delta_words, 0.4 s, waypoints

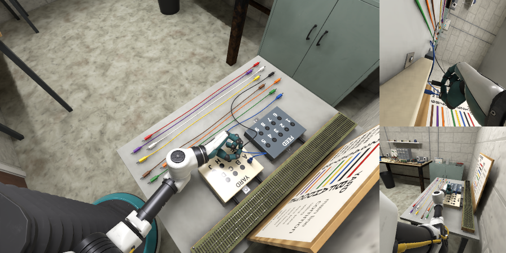R 148 612 235, 94 26 -24, 29 -17 94, 0, tips 15 41 106, 20 55 109, 7 45 63, -10 43 56, -22 42 51. Base. Camera 694, -4 88 47, 100 5 0

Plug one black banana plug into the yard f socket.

R left 3 down 10 near 4 tipnear 1 tipleft 1t504510493i501487492m500500500r500500500l500500500 B500500500
